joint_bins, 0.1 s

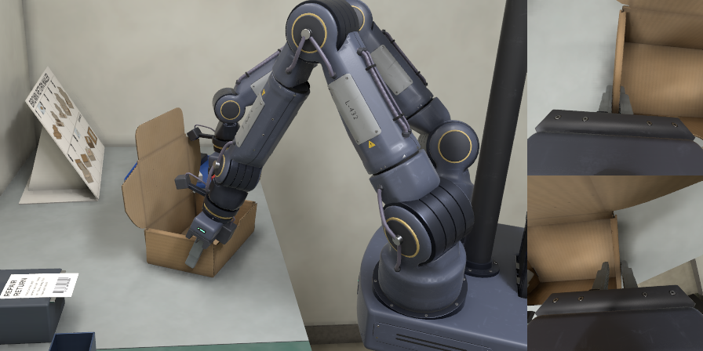R joints -17 48 -3 85 -22 55 28, 526 -88 73, 0 0 -100, 1 -100 0, 22. L joints -32 44 -27 114 -45 8 54, 500 132 34, 40 0 -91, 0 -100 0, 9. Torso joints 487. Base. Camera 19 1105 632, 31 -88 -36, -94 -34 4

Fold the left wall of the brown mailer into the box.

131 126 134 123 136 131 125 44 128 128 128 128 128 128 128 20 128 128 128 128
